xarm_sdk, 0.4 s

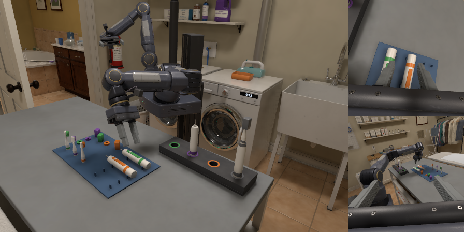R 316 -117 334, -5 100 -7, 100 5 -8, 110. L 381 684 107, -14 56 -82, 78 56 26, 45. Base. Camera 508 1372 502, -35 -85 -40, -93 36 3
right.set_servo_cartesian([316.1, -116.7, 333.8, -130.2, -83.7, 42.9])
right.set_gripper_position(850)
left.set_servo_cartesian([381.4, 684.0, 107.5, 162.4, -31.2, 135.0])
left.set_gripper_position(345)
base.move(0.0, 0.0, 0.0)

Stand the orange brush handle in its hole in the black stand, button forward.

right.set_servo_cartesian([316.2, -116.7, 333.8, -130.3, -83.8, 43.1])
left.set_servo_cartesian([427.5, 679.8, 36.1, 180.0, -39.5, 117.0])
